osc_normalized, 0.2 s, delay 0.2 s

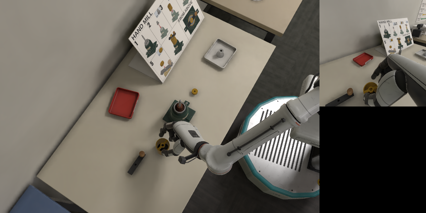R 671 419 897, 51 29 -81, 49 -87 0, 30, tips 22 31 177, 22 104 178, 9 62 105, -14 57 94, -30 55 84. Camera 540 695 2119, 16 -32 -94, -93 -36 -3

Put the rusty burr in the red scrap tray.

[-0.007, -0.088, 0.288, 0.000, -0.001, 0.028, 0.70, -0.006, 0.018, 0.000, 0.001, -0.011, 0.000, 0.000, 0.000, 0.000, 0.000, 0.000, 0.000, 0.000, 0.000, 0.000]
